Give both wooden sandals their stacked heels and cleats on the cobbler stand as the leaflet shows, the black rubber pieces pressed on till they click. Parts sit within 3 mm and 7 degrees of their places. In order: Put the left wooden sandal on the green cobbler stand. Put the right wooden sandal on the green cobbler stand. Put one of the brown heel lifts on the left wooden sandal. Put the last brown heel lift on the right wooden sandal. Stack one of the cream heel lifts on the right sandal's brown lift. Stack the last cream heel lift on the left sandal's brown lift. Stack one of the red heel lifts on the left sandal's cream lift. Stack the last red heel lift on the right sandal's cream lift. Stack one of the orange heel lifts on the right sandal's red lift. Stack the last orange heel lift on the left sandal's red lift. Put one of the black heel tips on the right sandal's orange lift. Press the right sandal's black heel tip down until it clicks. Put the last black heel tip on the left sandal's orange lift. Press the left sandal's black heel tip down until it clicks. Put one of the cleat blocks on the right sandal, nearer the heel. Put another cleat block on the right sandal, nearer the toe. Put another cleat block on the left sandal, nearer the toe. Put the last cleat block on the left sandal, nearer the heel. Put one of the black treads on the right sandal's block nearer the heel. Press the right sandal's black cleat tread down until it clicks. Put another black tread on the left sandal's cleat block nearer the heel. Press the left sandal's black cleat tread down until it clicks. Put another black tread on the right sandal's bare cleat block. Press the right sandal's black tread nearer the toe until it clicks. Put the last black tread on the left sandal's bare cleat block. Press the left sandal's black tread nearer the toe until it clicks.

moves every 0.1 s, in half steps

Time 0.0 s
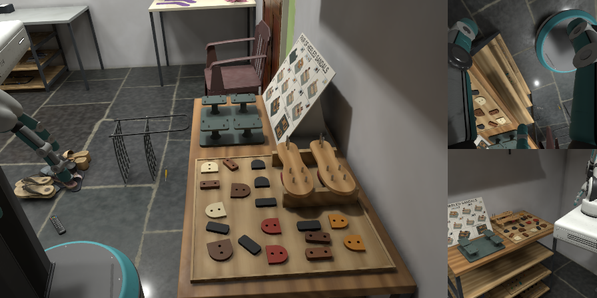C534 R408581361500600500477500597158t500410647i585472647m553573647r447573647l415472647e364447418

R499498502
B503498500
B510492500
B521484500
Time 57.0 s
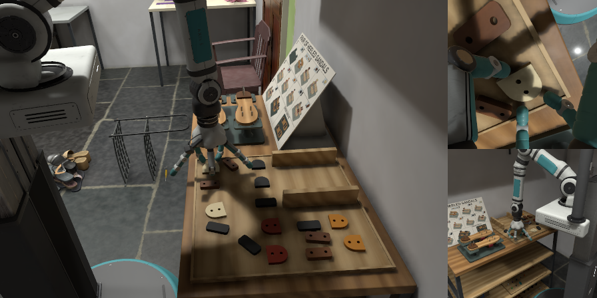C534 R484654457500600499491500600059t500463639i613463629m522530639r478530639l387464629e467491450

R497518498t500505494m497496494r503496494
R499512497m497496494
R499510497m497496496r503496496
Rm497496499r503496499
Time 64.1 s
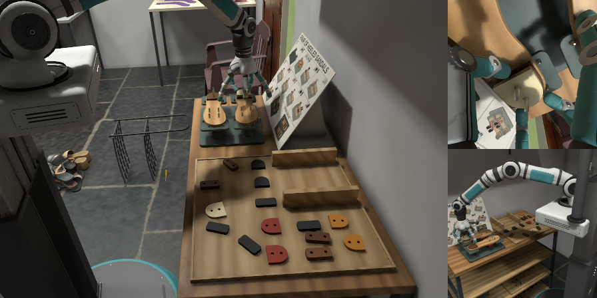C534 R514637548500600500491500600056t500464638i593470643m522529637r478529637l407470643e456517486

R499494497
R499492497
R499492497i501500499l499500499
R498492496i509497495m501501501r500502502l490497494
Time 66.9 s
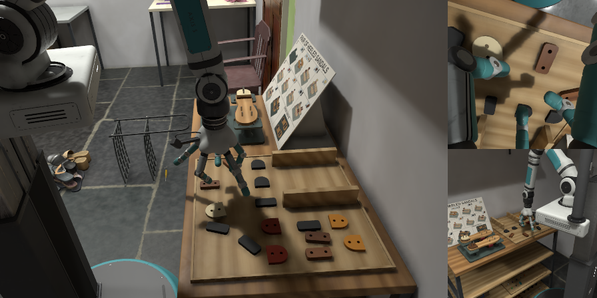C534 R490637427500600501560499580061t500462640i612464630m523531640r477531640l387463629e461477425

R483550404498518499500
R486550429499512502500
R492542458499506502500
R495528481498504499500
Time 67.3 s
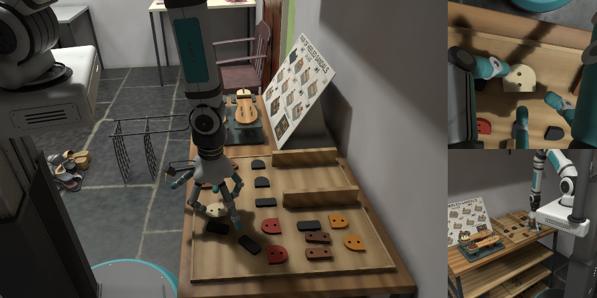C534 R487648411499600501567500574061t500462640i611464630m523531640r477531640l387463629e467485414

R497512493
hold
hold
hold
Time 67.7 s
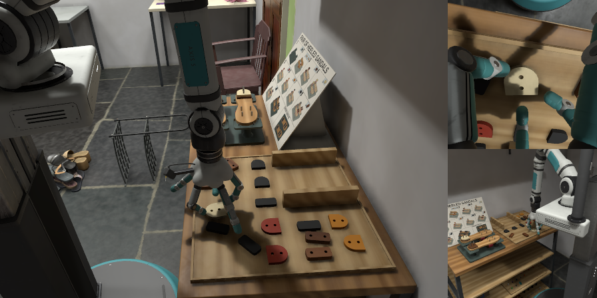C534 R487649411500600500568500573061t500462640i612464630m523531640r477531640l387463629e468486413

hold
hold
R500500500
hold
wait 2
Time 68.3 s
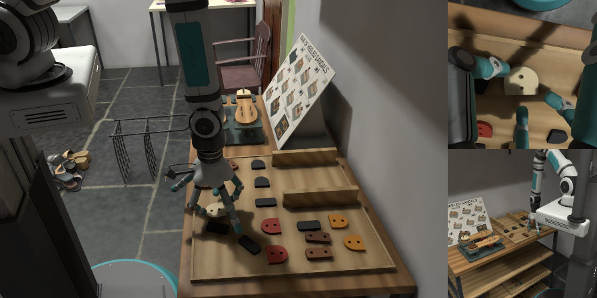C534 R487649411500600500568500573061t500462640i612464630m523531640r477531640l387463629e468486413

R497514501
R499528502
R500530500
R498524499t500502498i501500499m499499498r501499498
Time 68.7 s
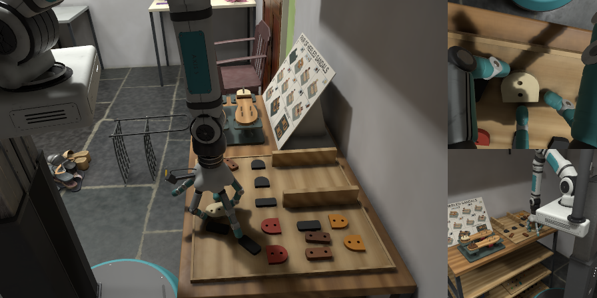C534 R487654411500600500568500573061t500462640i612464630m523531640r477531640l387463629e471491413

R498518499t500505493m497496494r503496494
R498516499m497496494r503496494
Rm497496495r503496495
Rm497496498r503496498
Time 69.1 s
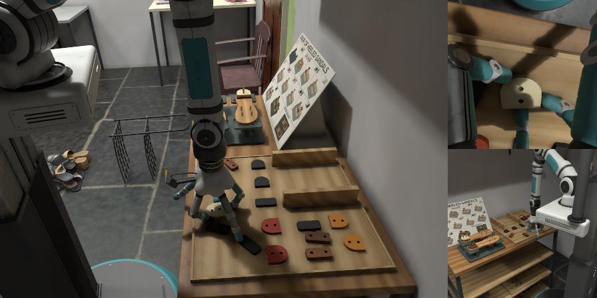C534 R487656411500600500568500573051t500467633i610464632m520527634r480527634l386463628e472493413

Rt500501501m497496499r503496499
Rt500498505m499500500r501500500
Rt500501503i501500499m499499499r501499499l504501504
R497502501t500502502i497501502l506502505
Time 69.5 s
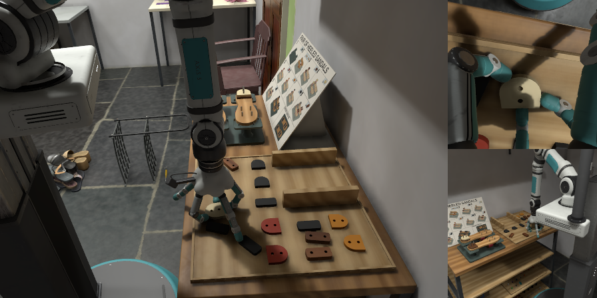C534 R487656411501600499568500573049t500466634i610464632m519525634r481525634l386463628e472493413

R497496501t500503501i495501504m498497498r503497498l506502505
R497488501t500504498i496501504m497497498r503497498l506502505
R497478501t500505496i498501502l506502505
R497472501m497497499l506502505
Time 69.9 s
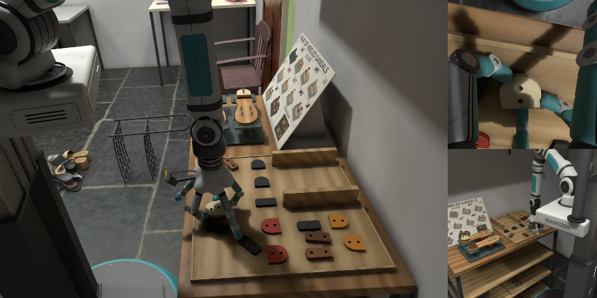C534 R487654411500600500568500573047t500467635i603466637m519525633r481525633l392465633e471490413

R498480499i498501501l506502505
Ri499500501l506502504
R498498499i498500501l506502504
Ri497501502l506502504
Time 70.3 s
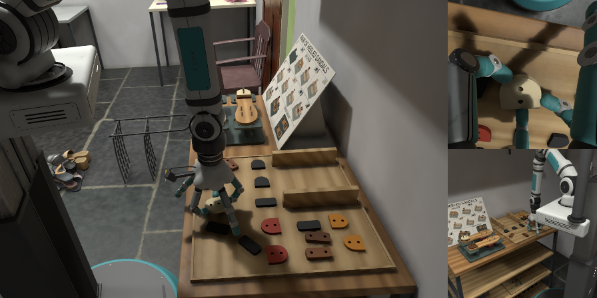C534 R487651411500600500568500573047t500468634i602467638m519525633r481525633l399467638e469488413

R499496502i498501501l505502503
R500484504500502500500i497501502l505501503
R497468512500504500500i497501502r502497499l504501503
R497452536500512500500
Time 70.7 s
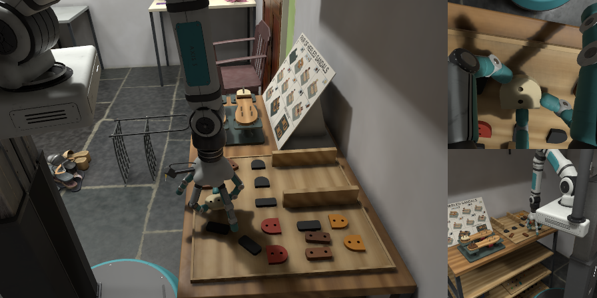C534 R487648412500600500569500572047t500468634i598468641m519525633r481525633l404469641e468485415

R497444563500524500500
R496446589500532500500
R496454605500538500500
R496462612502542501500
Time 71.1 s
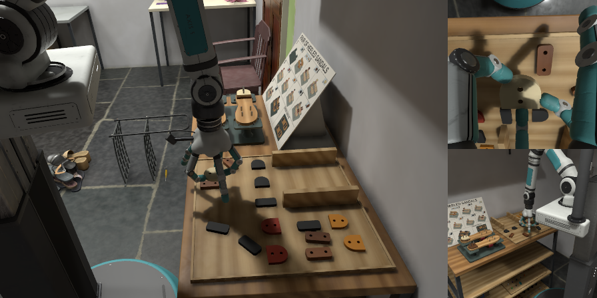C534 R487638427500600499581500559047t500468634i597469642m518525633r481525633l406469643e460476428

R495466614502542501500
R495472614502542501500
R496474616503544499500
R498478617503544499500
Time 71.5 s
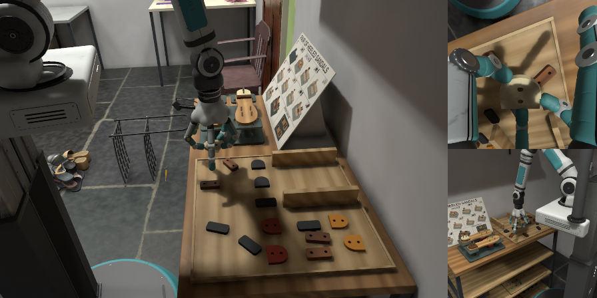C534 R487631455500600499596500527047t500468634i597469642m518525633r481525633l406469643e453473443

R498480617502544501500
R498482617502544501500
R498484617503544499500
R496486616503544499500
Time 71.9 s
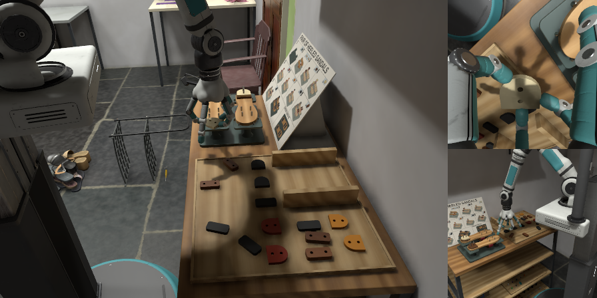C534 R487627480500600499600500494047t500468634i597469642m518525633r481525633l406469643e448473456

R496488616502544501500
R498490617502544501500
R498492617502544501500
R496494616503544499500
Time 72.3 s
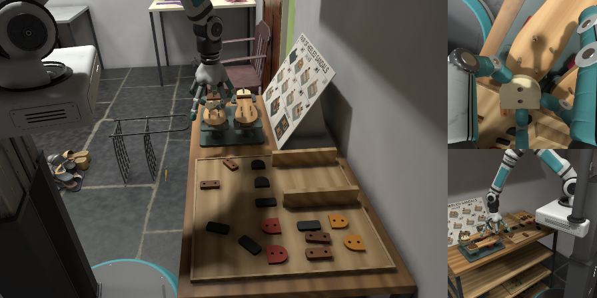C534 R486626502500600499594500466047t500468634i597469642m518525633r481525633l406469643e445478467

R496494616503544499500
R496496616502544501500
R495500614500544500500
R496504605501540498500m499496499
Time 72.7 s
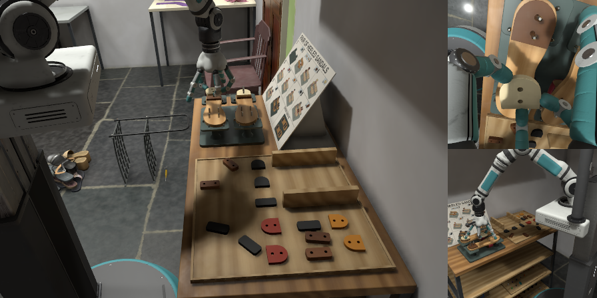C534 R486625531500600499575500434047t500468634i597469642m518525633r481525633l406469643e443487479

R497506591503534499500
R497510563503524499500
R498512538503516499500
R498508515
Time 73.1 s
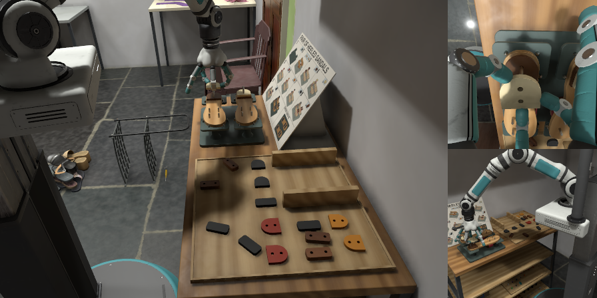C534 R486628546500600500561500421047t500468634i597469642m519525634r481525633l406469643e442495486

R498500503
hold
R499498497500500500500
hold
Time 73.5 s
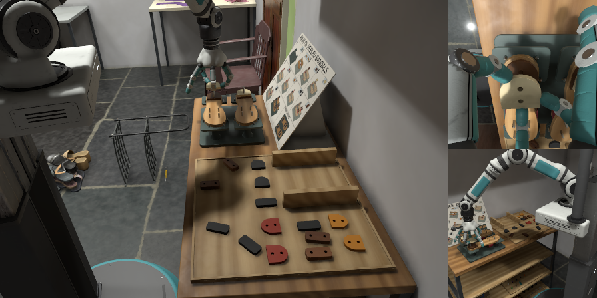C534 R486628547500600500561500420047t500468634i597469642m519525634r481525633l406469643e442495486

Rm497497498r502497499
hold
hold
R498496496
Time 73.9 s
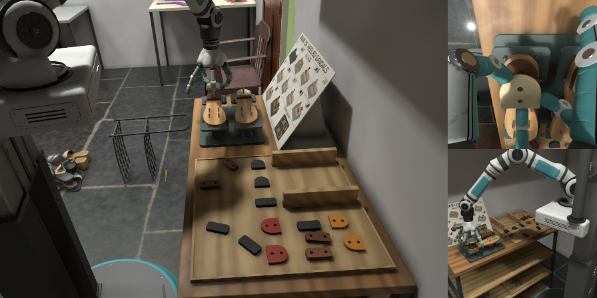C534 R486628547500600500560500420047t500468634i597469642m519525634r481525634l406469643e442496486

hold
hold
hold
R499504497
R499508497
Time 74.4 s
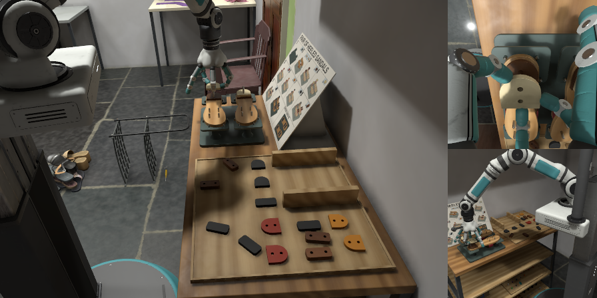C534 R486629547500600500561500420047t500468634i597469642m519525633r481525634l406469643e442496486

R498512496
R499510497
R499506497
hold
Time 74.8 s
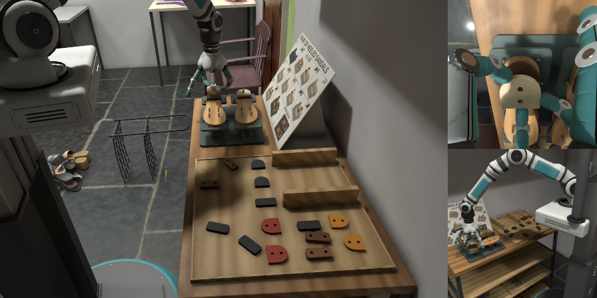C534 R486631547500600500561500420047t500468634i597469642m519525633r481525634l406469643e443497487

hold
hold
R497510498
R497524498
R499528497
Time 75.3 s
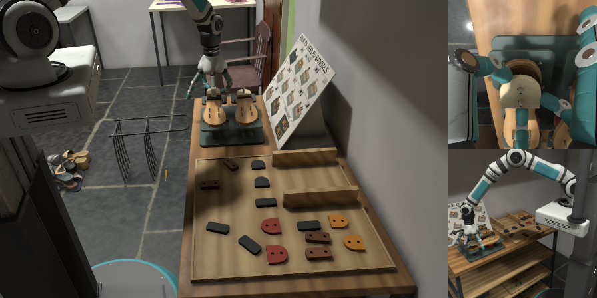C534 R486634547500600500560500420047t500468634i597469642m519525633r481525634l406469643e443499488

R499520497
R499510497
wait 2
Rt500503499m499498499r502498499
Rt500501500m499499500r501499500
R498496499t500500501m500501500r500500501
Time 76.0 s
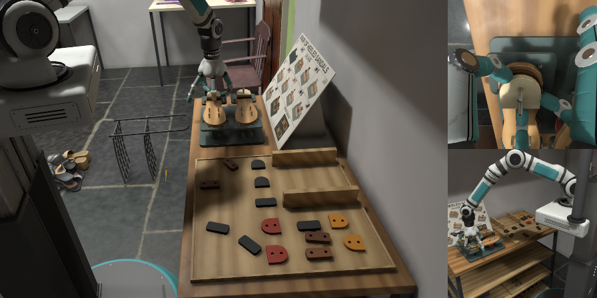C534 R486637547500600500561500420047t500468634i597469642m519525634r481525634l406469643e444501488

Rt500499500r499501501
Rt500499500m501501499r499501501
Rt500499501m501501500r499501502
Rt500496505m502502503r498503505
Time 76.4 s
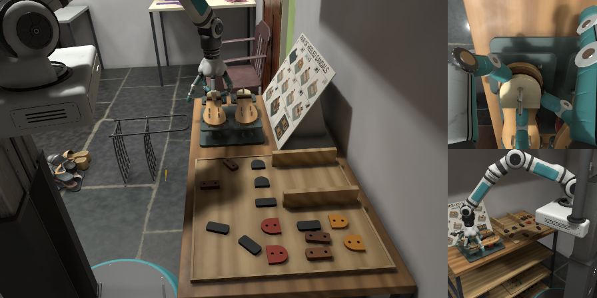C534 R486637547500600500561500420051t500466634i597469642m519527633r480527635l406469643e444501488

Rm502502503
Rt500499502i507498495m503503505r499502502l492498495
Ri510497493m501502503l488496492
Ri511496492l488496491
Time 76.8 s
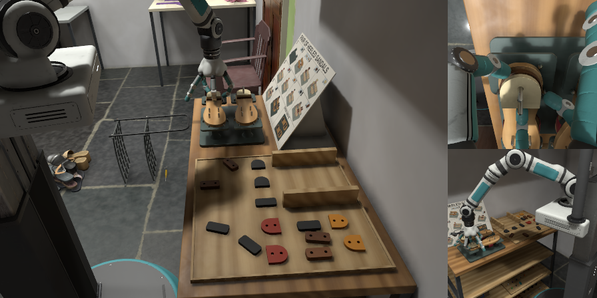C534 R486637547500600500561500420057t500464638i604466637m522530639r478529639l397467638e444501488

Ri510497492l489496491
Rt500499501l492498493
R499496497i504499496
R499492497l497499498
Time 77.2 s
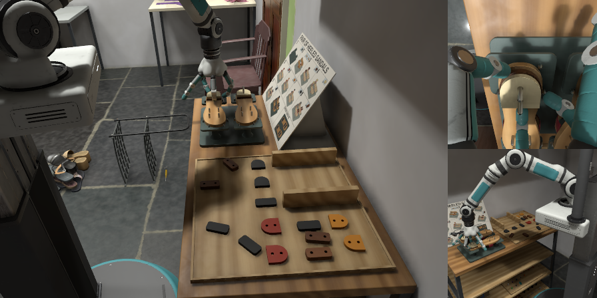C534 R486637547500600500561500420058t500463639i611464631m522530639r478529639l388464630e444501488

R499492497i502499498
R498492496i502499498
R498492496i504498496
R499490497i502499498
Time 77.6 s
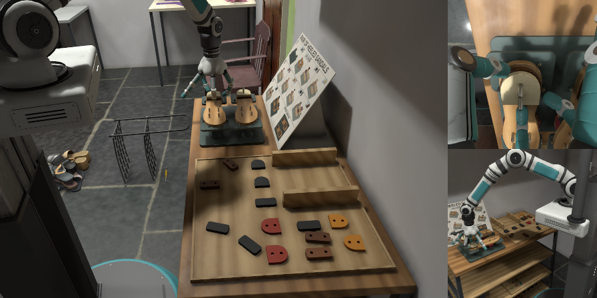C534 R486635547500600500561500420058t500463639i612463630m522530639r478529639l387463629e444500488

R499478495
R502462485500496500500t500501498m499499498r501500498
R508448458500486500500t500503498i499500501m499498499r501499499l501500501
R516444430500478500500t500501499m499499499r500500499l500500499
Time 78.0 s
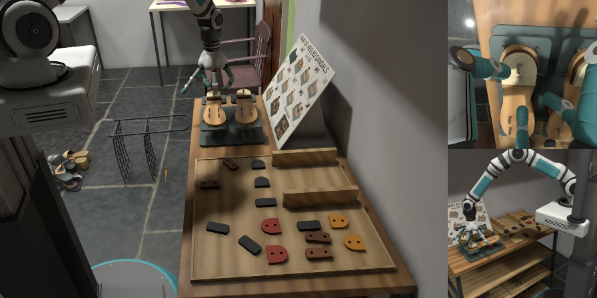C534 R487627541500600500566500425055t500465637i613463629m521529638r479529638l388463630e443494484

R523450402500470500500
R526464385500464500500t500499500
R529478377500460500500
R530488376498458499500i500500499l498499498
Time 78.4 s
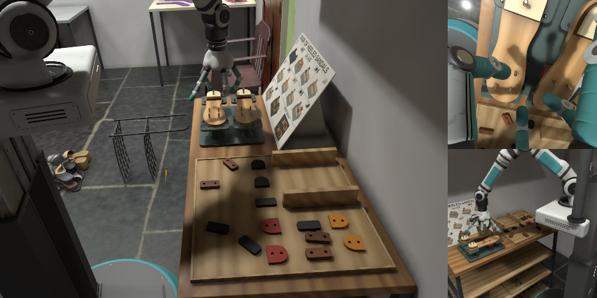C534 R493621517500600501584500445056t500464637i612463630m521529637r479529638l391465633e445481471

R528494375497458501500l498499498
R528500375497460501500i501500499
R530504376500460500500l496499496
R530506376500458500500i502500498
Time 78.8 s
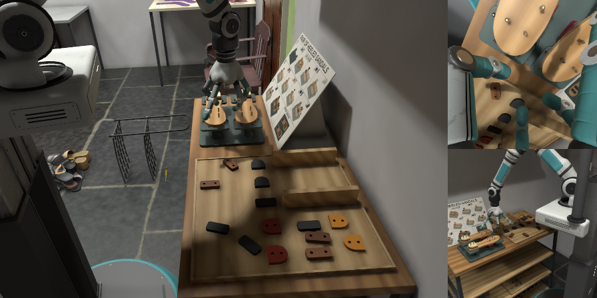C534 R499621490500600501596500473056t500464637i610464632m521529637r479529638l391464633e449476459

R530508376498458499500i504499496
R530512376498460499500l498499498
R529516377498460499500i502499498
R529518377498460499500i502499498
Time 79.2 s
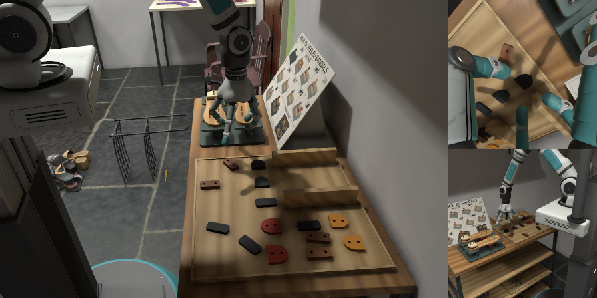C534 R505624464500600501600500503056t500464637i610464632m521529637r479529638l392464633e454475446

R527520376498460499500i503499497l496499496
R530522376498460499500
R529526377498460499500
R529528377498460499500
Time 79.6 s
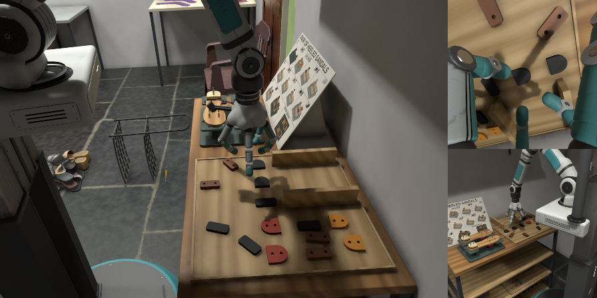C534 R511630438500600501595500532056t500464637i611464631m521529637r479529638l391465633e461477433

R528530379498460499500
R529532380498460499500
R528538382498460499500
R529542385498462499500
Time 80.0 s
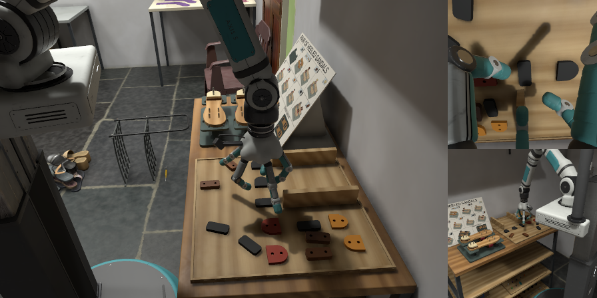C534 R517637412500600501581500558056t500464637i611464631m521529637r479529638l391465633e467484418

R525548396498466499500
R522550413498470499500
R514546441498480499500
R507536469498490499500
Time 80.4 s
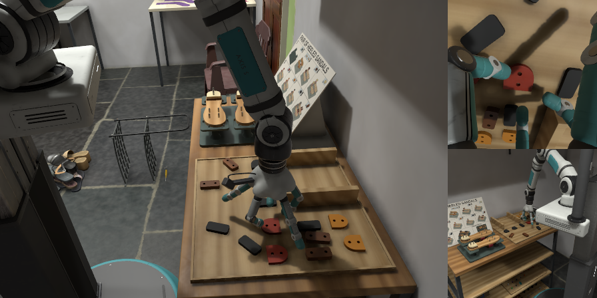C534 R521648396500600501569500572056t500464637i611464631m521529637r479529638l391465633e472495407

R502520489
hold
R499498502500500500500
hold
hold
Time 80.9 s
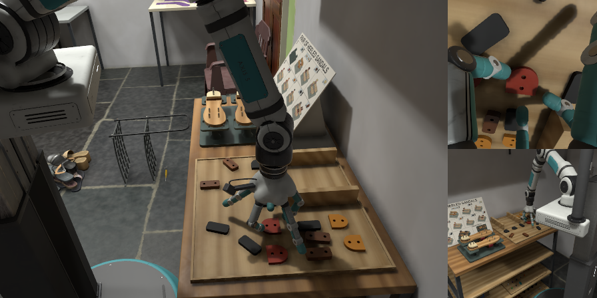C534 R521649395500600500568500573056t500464637i611464631m521529637r479529638l391465633e473497406

R498498499
hold
R497498501
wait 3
R499514502
R501530503
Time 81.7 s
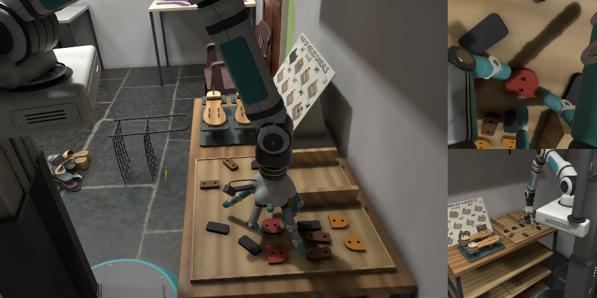C534 R521651396500600500569500573056t500464637i611464631m521529637r479529638l391465633e474498406

R501532503
R500524500t500502498i502499498m499499498r501499498l496499496
R497516501t500505495m497496495r503496495
R497510501
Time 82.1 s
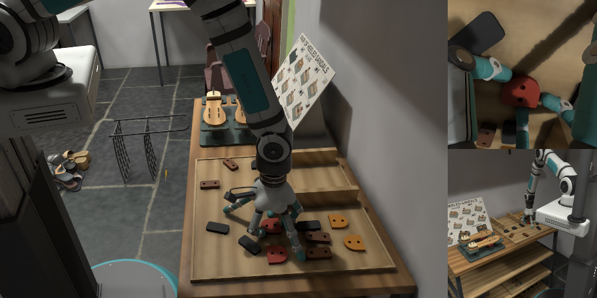C534 R522656396500600500569500573049t500468634i612463630m519527634r480527634l391465633e476502406

Rm498496497r503496497
Rm498497499r503496499
Rm497496500r503496500
Rt500498503m499500500r500499500
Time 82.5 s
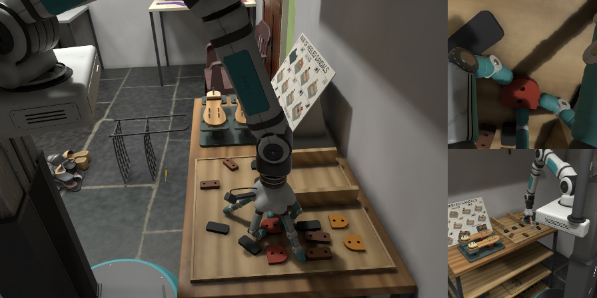C534 R522656396500600500569500573044t500468633i612463630m517523633r483523633l391465633e476503406

Rt500501501i500501500m499499499r501499499l497499497
Rt500502500i496502503m499499498r501499498l501500500
R497494501i494502505l503501502
R497484501t500503498i495501504m498497499r502497499l504501503
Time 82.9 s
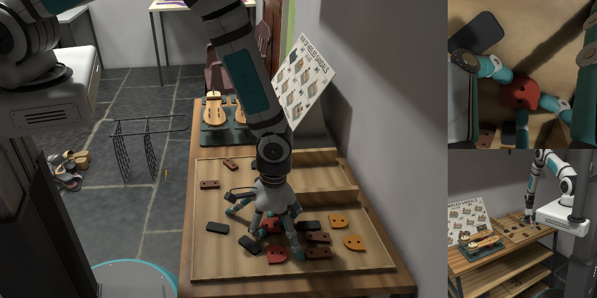C534 R522656396500600500569500573044t500468633i605466636m517523632r482523632l395466636e476503406

R497474501i497501502m498498500l503501502
R498470499i499500501
R498480499m498498499r502498499l499500499
hold
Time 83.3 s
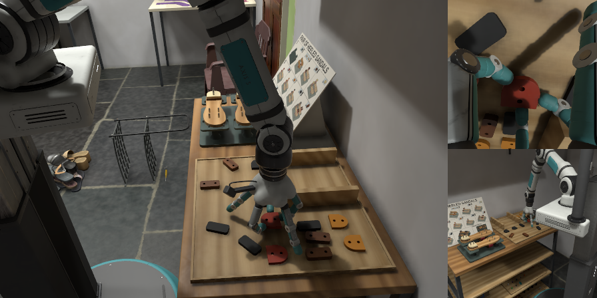C534 R521651396500600500569500573043t500469632i601467639m517523633r483523633l401468641e474499406

Ri501500499
hold
R497494501
R497482505500502500500
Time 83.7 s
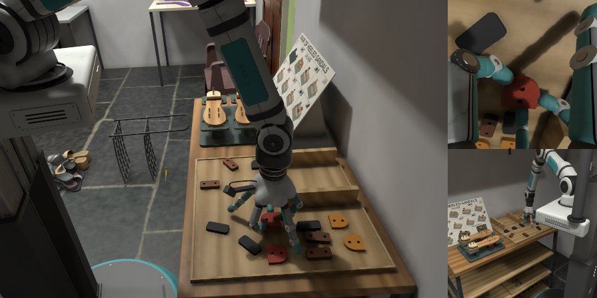C534 R521651396500600500569500573043t500469632i599468641m517523633r483523633l402468642e474498406

R496466514500504500500
R488454539500512500500
R479446567500520500500
R474448591500526500500
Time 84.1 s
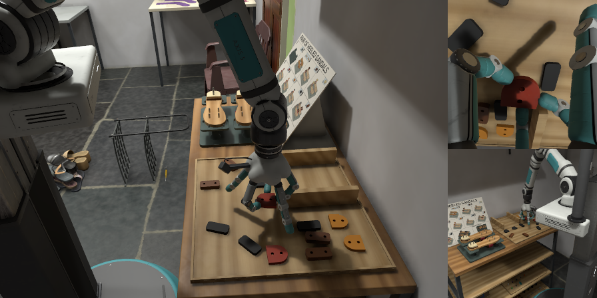C534 R520642404500600500575500567043t500469632i598468641m517523633r483523633l402469642e471490412

R471454606500532500500
R470462613500534500500
R469468614502536501500
R468474616502536501500
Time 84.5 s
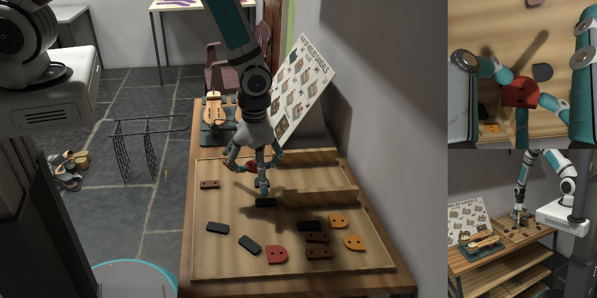C534 R513633431500600500590500543043t500469632i598468641m517523633r483523633l402469642e465482426

R470476617502536501500
R470478617502536501500
R470480617502536501500
R468482616502536501500
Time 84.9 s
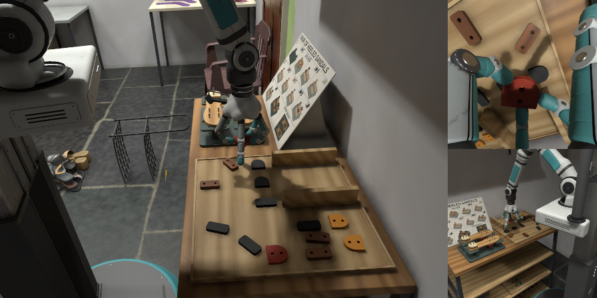C534 R507629457500600499598500518043t500469632i598468641m517523633r483523633l402469642e460478440

R468484616502536501500
R470486617503536499500
R470488617501536498500
R470488617502536501500
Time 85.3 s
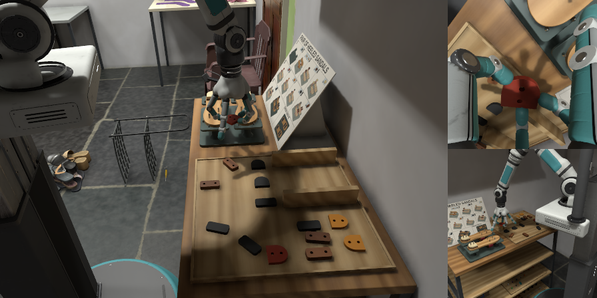C534 R502627479501600499600499494043t500469632i598468641m517523633r483523633l402469642e454478454

R469490619502536501500
R470490617502536501500
R468492616502536501500
R468494616503536499500
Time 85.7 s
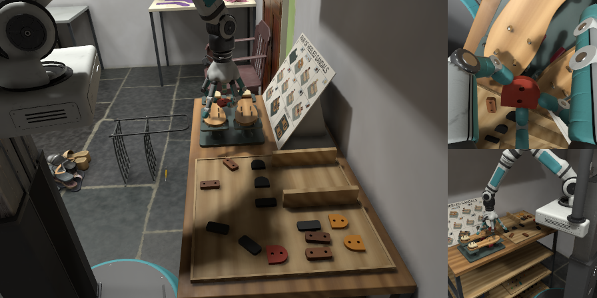C534 R495625508500600499594500465043t500469632i598468641m517523633r483523633l402469642e449481466

R468496616503536499500
R468498616502536501500
R471500615502536501500
R471504606500534500500
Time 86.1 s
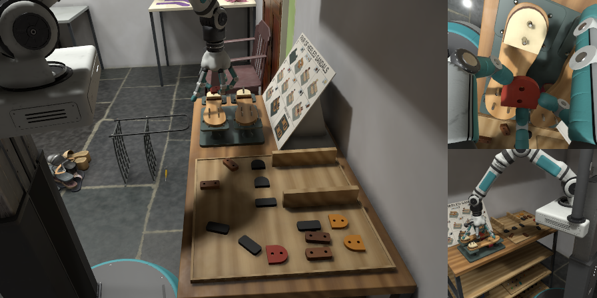C534 R489625533500600499581500441043t500469632i598468641m517523633r483523633l402469642e444487478

R474506591501528498500
R482510566503520499500
R488512539503514499500
R494508518
